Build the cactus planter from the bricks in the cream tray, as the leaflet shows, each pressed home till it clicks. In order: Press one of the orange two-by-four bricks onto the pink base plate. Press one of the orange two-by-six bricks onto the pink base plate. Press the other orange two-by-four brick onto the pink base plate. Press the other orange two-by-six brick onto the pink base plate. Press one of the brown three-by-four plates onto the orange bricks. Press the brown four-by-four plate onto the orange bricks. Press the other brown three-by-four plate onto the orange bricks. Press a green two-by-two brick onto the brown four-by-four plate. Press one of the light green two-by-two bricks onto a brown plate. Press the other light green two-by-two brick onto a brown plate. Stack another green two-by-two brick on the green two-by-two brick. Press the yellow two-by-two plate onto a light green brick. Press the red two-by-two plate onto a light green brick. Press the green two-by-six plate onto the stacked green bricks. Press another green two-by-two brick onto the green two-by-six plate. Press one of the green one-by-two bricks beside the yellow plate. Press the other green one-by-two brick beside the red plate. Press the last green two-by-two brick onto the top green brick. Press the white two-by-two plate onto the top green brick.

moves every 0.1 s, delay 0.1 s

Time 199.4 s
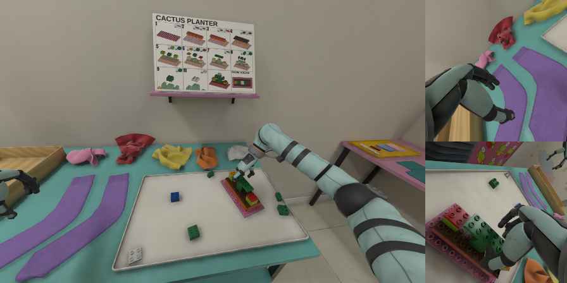C530 R538603351507600503409507458028t512512590i513567591m506537559e593567301 L394577302500600500532500405053t513494604i518428606m503428605e376522210 E485518

R501490499499500504500
R501483499497500507500
R502484499
R501490500
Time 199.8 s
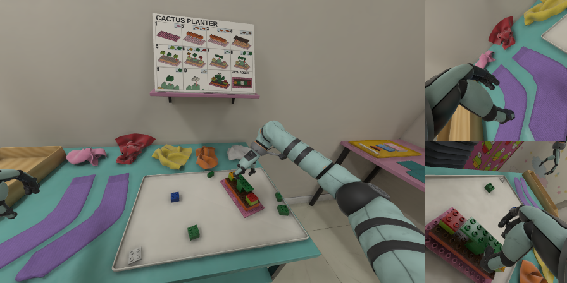C530 R538598351501600500409501458028t513512590i513567591m506537562e593566301 L394577302500600500532500405053t513494604i518428606m503428605e375522210 E485518

R500495500
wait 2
Ri500500501
Rt500498503i500502505m499500504
Rt502493510i501509512m499501518
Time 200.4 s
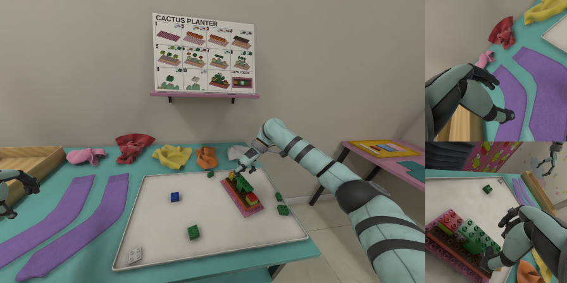C530 R538597351501600500409501458028t513512590i513567591m506537562e593565301 L394577302500600500532500405053t513494604i518428606m503428605e375522210 E485518

Rt502486513i502517513m498519536
Rt498481510i503516508m498546538
Rt499484504i504512501m499546525
Rt499492500i503505499m500537508
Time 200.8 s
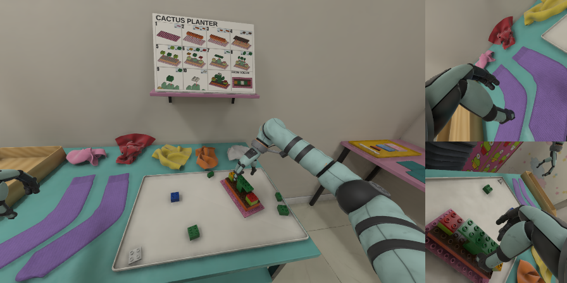C530 R538597351501600500409501458056t514499603i514584605m503551597e593565301 L394577302500600500532500405053t513494604i518428606m503428605e375522210 E485518

Rt500496499m500518500
Ri501501500
hold
hold
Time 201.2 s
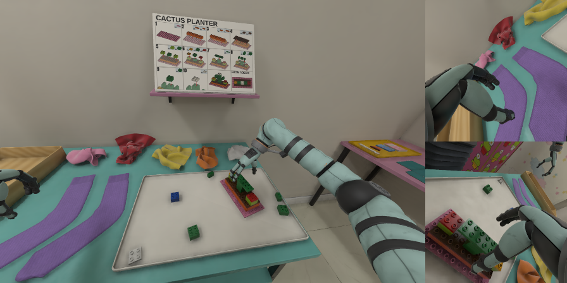C530 R538597351501600500409501458081t513490603i517589604m503589605e593565301 L394577302500600500532500405053t513494604i518428606m503428605e375522210 E485518

hold
R495498494t500508501i500493501m500496500
R488498488t500514501i500488501m500490500
R479499480t500516501i500486501m500487500
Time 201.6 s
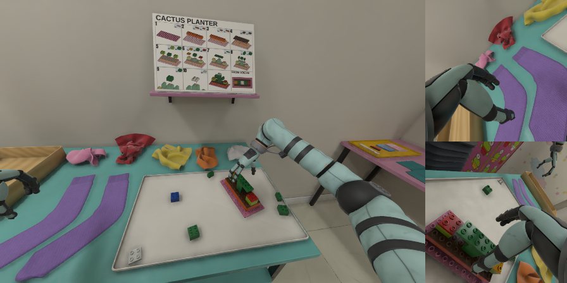C530 R536597349501600500409501458081t513493604i518585605m503588605e593565301 L394577302500600500532500405053t513494604i518428606m503428605e375522210 E485518

R469499472500501501500t500506500i500489500m500487500
R464499468t500506500i500495500m500495500
R462500466499501500500i500497500m500495500
R461504465499501500500t500509500i500497500m500499500
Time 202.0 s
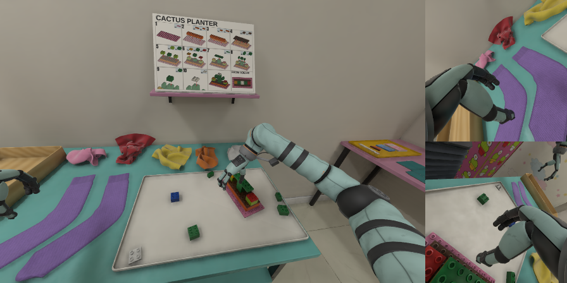C530 R522597338501600500409501459057t513504604i518573605m503575605e594568300 L394577302500600500532500405053t513494604i518428606m503428605e375522211 E485518

R460508465500501501500t500501500i500499500m500498500
R461512465500501501500m500499500
R461514466
R462514467500501501500
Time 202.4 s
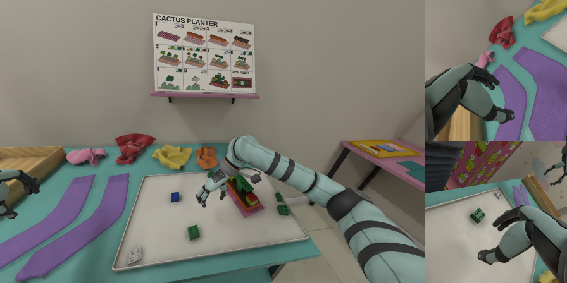C530 R505602323501600500408501461052t513507604i518572605m503573605e589572302 L394578302500600500532500405053t513494604i518428606m503428605e376522211 E485518

R465512469500501501500
R474509477
R485505485
R494501492
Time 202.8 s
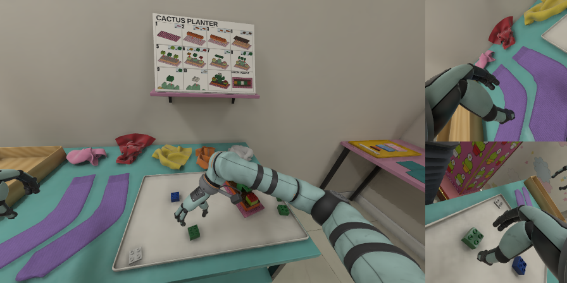C530 R492607312501600500408501461053t513507604i518572605m503573605e581577303 L394578302500600500532500405053t513494604i518428606m503428605e376522211 E485518

hold
hold
hold
R504512496500501500500t500505500i500495500m500495500
R507524493
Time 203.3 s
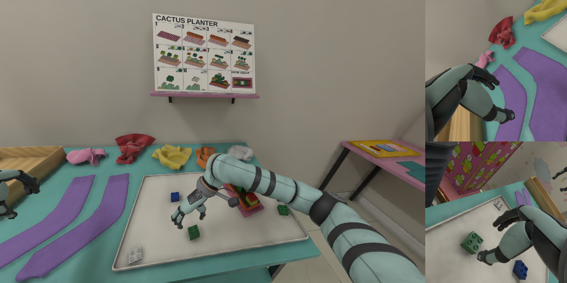C530 R491607311500600500408500461053t513506604i518572605m503573605e580578303 L394578302500600500532500405053t513494604i518428606m503428605e376522211 E485518

R506524494500501501500t500505500i500495500m500495500
R503518497t500505500i500495500m500495500
R501510499t500504500i500495500m500495500
Rt500504500i500495500m500495500
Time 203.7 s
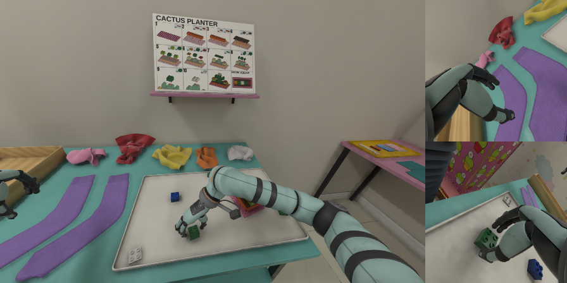C530 R492617309500600500407500463042t513512604i517566605m503567605e582584300 L394577302500600500532500405053t513494604i518428606m503428605e376522211 E485518

Rt500504500i500495500m500495500
Rt500504500i500495500m500495500
Rt500504500i500495500m500495500
Rt500504500i500495500m500495500
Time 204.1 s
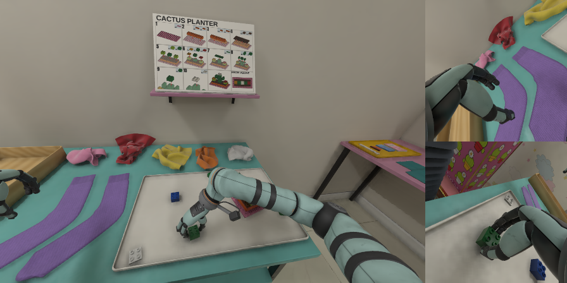C530 R492618309500600500407500463032t513516604i517560605m503561605e582585300 L394578302500600500532500405053t513494604i518428606m503428605e376522211 E485518

Rt500499500i500499500m500495500
R501498499t500505499i500497499m500499499
R501497499t501515496i500491497m500497498
R501495500t502525493i500486495m500495497
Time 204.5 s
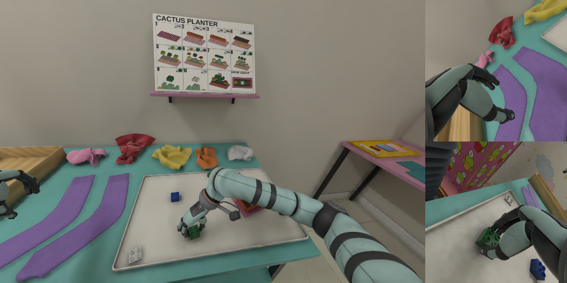C530 R492618309500600500407500463029t513516605i517558605m503557605e582585300 L394578302500600500532500405053t513494604i518428606m503428605e376522211 E485518

R501492500t502525493i500485496m500493498
R502490500i499485495
R505485503m501492498
R511480508500499500500i499484495e504491502
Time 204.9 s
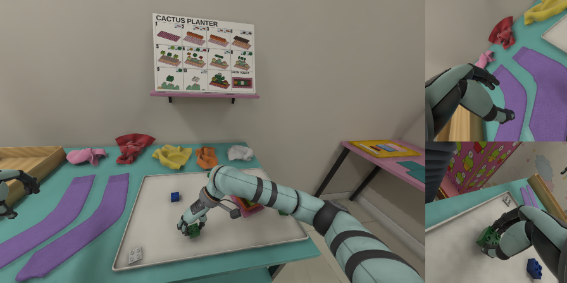C530 R493616309500600500407500463026t513519604i518557605m503558605e583583300 L394578302500600500532500405053t513494604i518428606m503428605e376522211 E485518

R522477518
R531475526500499500500
R536475531500499500500
R538475533500499500500
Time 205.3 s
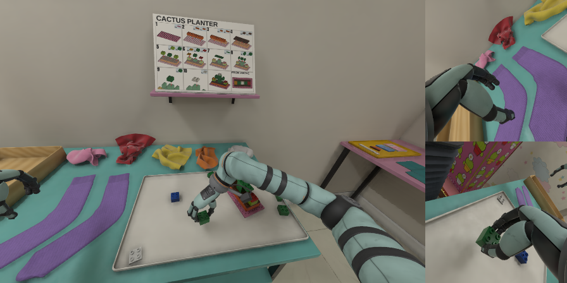C530 R501606317500600500408500462026t513519604i518557605m504558605e588577301 L394578302500600500532500405053t513494604i518428606m503428605e376522211 E485518

R538476534500499500500
R538477534500498499500
R538481534
R538487533500499499500
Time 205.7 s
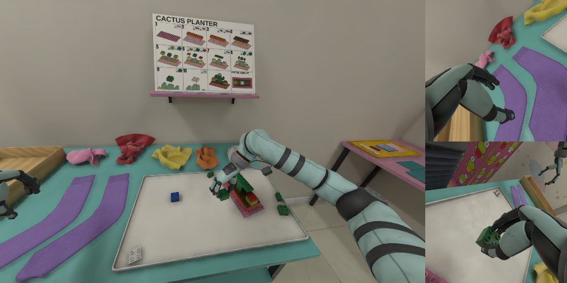C530 R518596332499600500408499460026t513519604i518557605m504558605e594568300 L394578302500600500532500405053t513494604i518428606m503428605e376522211 E485518

R537495532
R534501530501499500500
R525504522
R516505513500499499500
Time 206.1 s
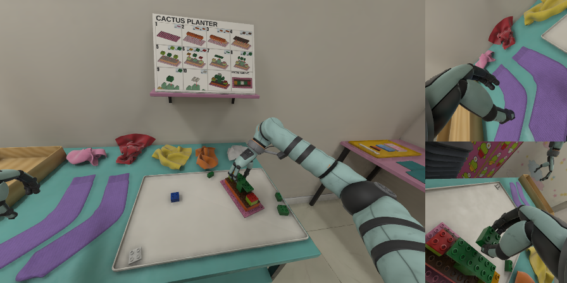C530 R534594346499600500409499458026t513519604i518557605m504558605e595564300 L394578302500600500532500405053t513494604i518428606m503428605e375522211 E485518

R508503505
hold
R500499499
hold
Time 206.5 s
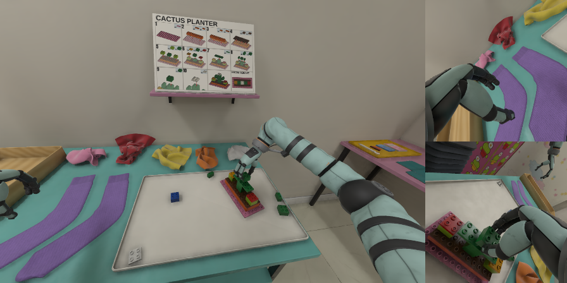C530 R538595350499600499409499458026t513519604i518557605m504558605e594564301 L394578302500600500532500405053t513494604i518428606m503428605e376522210 E485518

R500500499
R499503499501501500500
R499505499
R500505499500501500500
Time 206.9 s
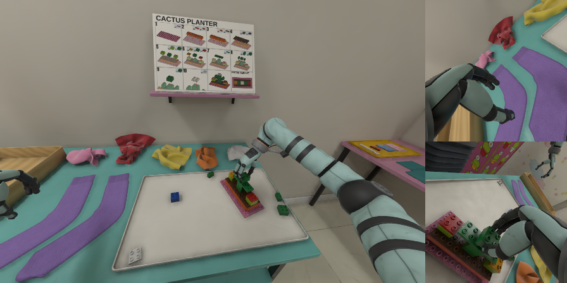C530 R538596350500600500409500458026t513519604i518557605m504558605e594565301 L394578302500600500532500405053t513494604i518428606m503428605e376522211 E485518

R500504499
hold
R501500498
R501500499
